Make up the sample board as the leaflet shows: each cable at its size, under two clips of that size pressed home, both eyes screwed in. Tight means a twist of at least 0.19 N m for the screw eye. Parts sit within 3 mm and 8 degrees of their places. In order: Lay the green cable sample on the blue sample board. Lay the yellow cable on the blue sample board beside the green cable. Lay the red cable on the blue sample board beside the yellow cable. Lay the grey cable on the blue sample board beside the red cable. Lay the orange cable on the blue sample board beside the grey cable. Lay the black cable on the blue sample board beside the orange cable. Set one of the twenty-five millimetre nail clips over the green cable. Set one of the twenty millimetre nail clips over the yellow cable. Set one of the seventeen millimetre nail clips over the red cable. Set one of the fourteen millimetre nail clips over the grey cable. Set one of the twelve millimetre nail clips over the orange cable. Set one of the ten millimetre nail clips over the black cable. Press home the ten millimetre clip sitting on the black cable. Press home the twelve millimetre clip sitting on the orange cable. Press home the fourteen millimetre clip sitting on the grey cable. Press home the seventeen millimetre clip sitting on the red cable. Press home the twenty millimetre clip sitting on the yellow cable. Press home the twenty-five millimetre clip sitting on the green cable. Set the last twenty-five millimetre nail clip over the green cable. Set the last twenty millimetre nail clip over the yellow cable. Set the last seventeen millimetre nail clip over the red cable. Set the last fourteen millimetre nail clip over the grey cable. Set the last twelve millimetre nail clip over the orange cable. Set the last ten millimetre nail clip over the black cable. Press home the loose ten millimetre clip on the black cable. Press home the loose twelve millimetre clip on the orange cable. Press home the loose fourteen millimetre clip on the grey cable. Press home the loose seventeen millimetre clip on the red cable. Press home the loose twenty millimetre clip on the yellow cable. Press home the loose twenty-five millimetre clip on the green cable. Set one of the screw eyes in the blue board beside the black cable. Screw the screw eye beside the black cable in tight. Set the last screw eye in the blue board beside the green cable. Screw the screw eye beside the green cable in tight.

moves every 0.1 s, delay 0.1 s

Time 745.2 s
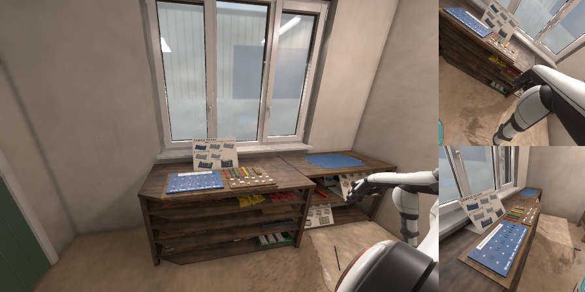C519 R621590339500600501488499599136t521485675i530648677m506649678r482650673l460647646e538543263 E493519

hold
B502501500
B509502501
B518504501
R499500502 B528506502
B535508502
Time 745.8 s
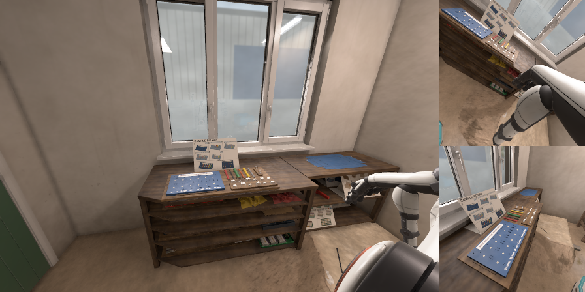C519 R619591342500600501488499599136t521484675i530648677m506649678r482650673l460647646e536543266 E493519

B543509503
B550511504
B555512504
B559513504
B562514504
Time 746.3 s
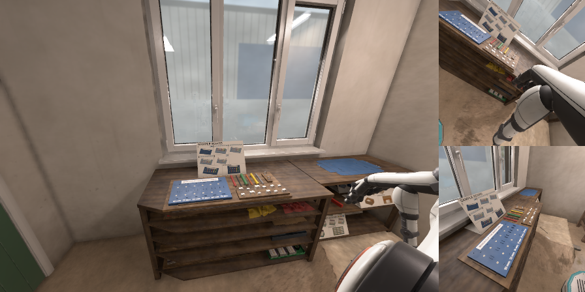C519 R619590344500600501489499599136t521484675i530648677m506649678r482650673l460647646e536542268 E493519

B566515504
B567515505
B567515505
B566515504
B562514504
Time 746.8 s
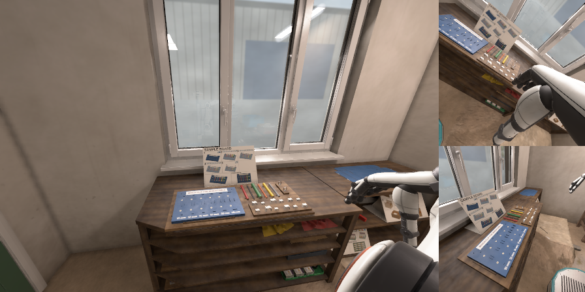C520 R619590348500600501488499599136t521484675i530648677m506649678r482650673l460647646e536542270 E493519

B558513504
B553512504
B547511503
B541509503
B533507503
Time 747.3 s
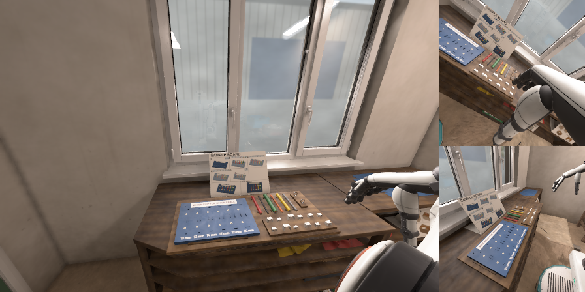C520 R621591343501600500488500599136t521484675i530648677m506649678r482650673l460647646e539543266 E493519

B524505502
B515503501
B506502500
hold
hold
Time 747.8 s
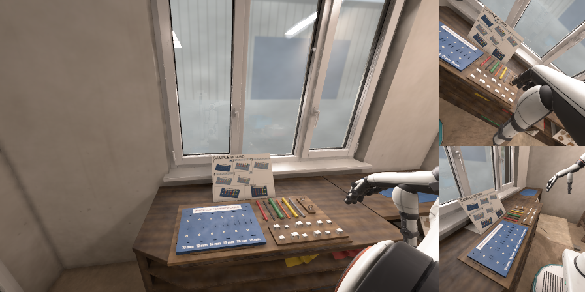C519 R623592336501600500489500599136t521484675i530648677m506649678r482650673l460647646e539544260 E493519

hold
hold
E500507
E499529
E499558
E499579
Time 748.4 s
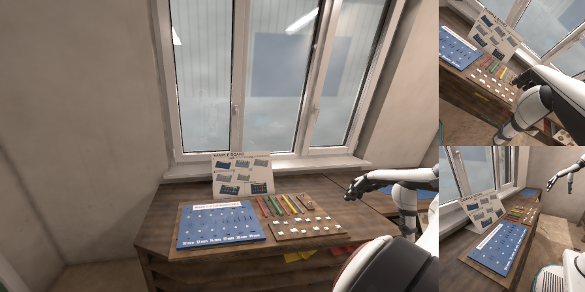C520 R623591337500600501489499599136t521484675i530648677m506649678r482650673l460647646e539543261 E493523

E499578
E499556
hold
hold
hold
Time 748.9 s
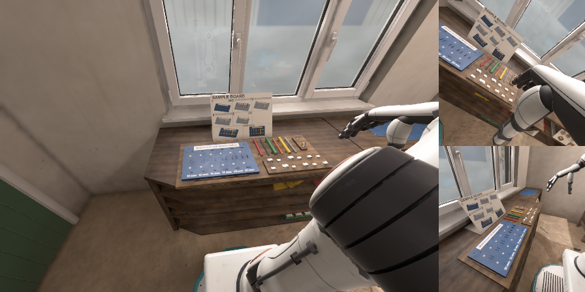C540 R618580342500600501488499599136t521484675i530648677m506649678r482650673l460647646e536533265 E493542

hold
hold
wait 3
Ri501500500m501500500r500478502l501493503
Ri503500500m502500500r501439488l503462509
Rm503500500r503412448l509419487
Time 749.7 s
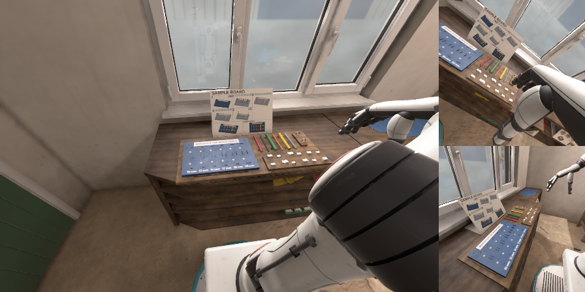C542 R618580343500600501487499599136t521485675i531648677m507649678r482624674l461635651e536532265 E493542

Ri503501500r503432425l509417448
Rr502470437l506449435
Rr501497470l501490454
Rl501502482
Rt500501501i500498501m500498500r501501497l501502493
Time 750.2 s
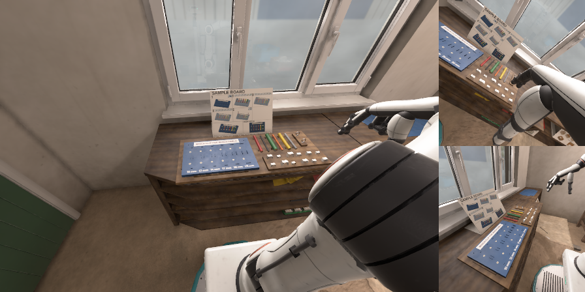C542 R618580343500600501488499599136t521484675i534648677m509649678r486557596l469555588e536532265 E493542

R497502506500503500500t500507502i500493501m500493500
R493506513500507500500t500511502i500488501m500488500
R488510521500511500500t500511501i500489500m500488500
R485513527500515499500t500511500i500490500m500488500
R484514531500517499500t500509499i500490499m500488500
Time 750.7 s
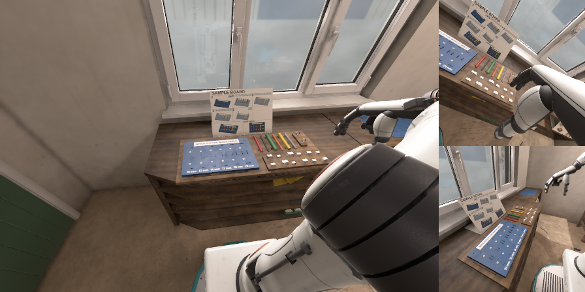C542 R614584351500600500504500600116t522497677i534634678m509635678r486557594l470556585e532532263 E493542

R484514532501517499500t500510500i500489500m500488500
R484514532502517499500t500511500i500489500m500488500
R483514532502518499500t500512500i500488500m500488500
R483515532501518499500t500510500i500489500m500488500
R483515532501517498500t500510500i500488500m500488500
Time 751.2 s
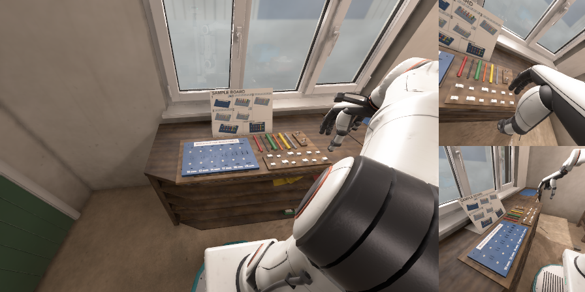C542 R606592369499600499537501593080t522514677i534615678m509616678r486557594l470556585e529532260 E493542

R483515533501517498500t500510500i500488500m500488500
R484514532501517499500t500510500i500488500m500488500
R484514533502517499500t500510500i500487500m500488500
R484514532502517499500t500510500i500488500m500489500
R483514532501517499500t500510500i500494500m500495500
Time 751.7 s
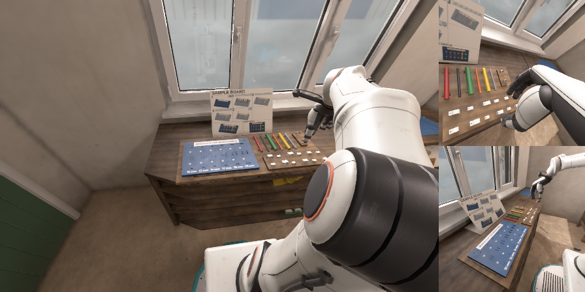C542 R597601386500600500566500576046t522529677i534596678m509597678r486557594l470556585e534532266 E493542

R484514532501516499500t500511500i500496500m500496500
R484515532501517499500t500505499i500496499m500496499r500500499l500500499
R484515532500517499500t500501500i500499500m500499500r499500500l500499500
R484514532500517500500t500501500m501500500
R484515531501517500500t501512498i499496499m500496499r500500498l500500498
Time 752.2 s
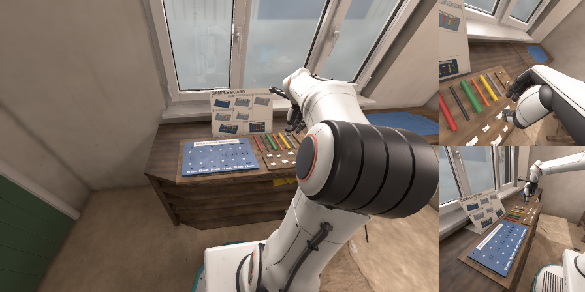C542 R588609404500600500587500550034t522537677i534592678m509593678r486557594l470555585e537534283 E493542

R484515531501517500500t500501500i500501500m501500500r501500500l501500500
R484515532500516500500t499501500i500501500m500501500r500500501
R485515532500516500500t499496501r500500501
R485515530500516500500
R489515522500512500500
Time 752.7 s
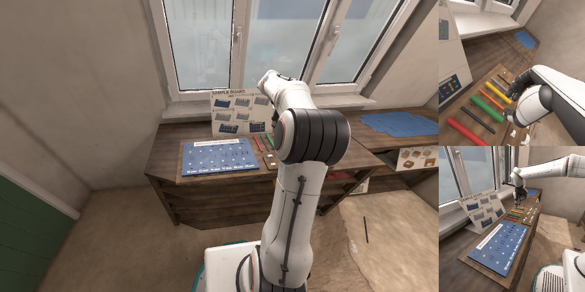C542 R580618422500600500598500519031t521540677i534592678m509593678r486557594l470555585e537544308 E493542

R494515512500507500500
R497509504
hold
R500499499
hold
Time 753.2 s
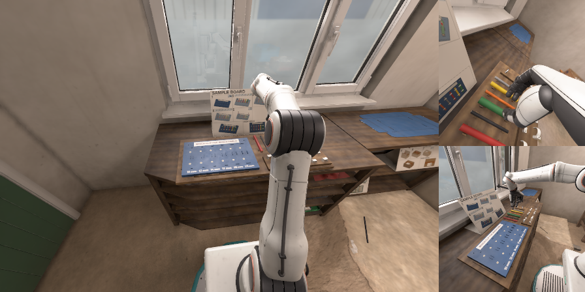C542 R578622425500600500599500513031t521540677i534592678m509593678r486557594l470555585e537547313 E493542

hold
hold
hold
R501498498
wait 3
R500501499
R500507499e500508501
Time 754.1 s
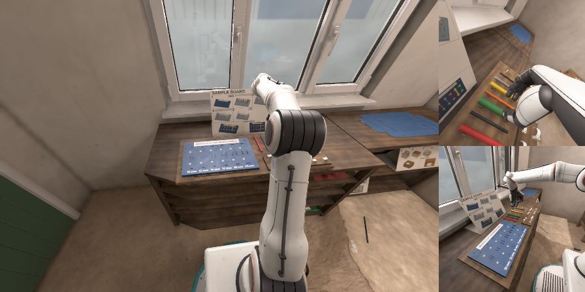C542 R578622425500600500599500513031t521540677i534592678m509593678r486557594l470555585e537547313 E493542

R500515499e500517501
R500521499e500522501
R500521499e500522501
R500519499e500521500
R500513499e500516500
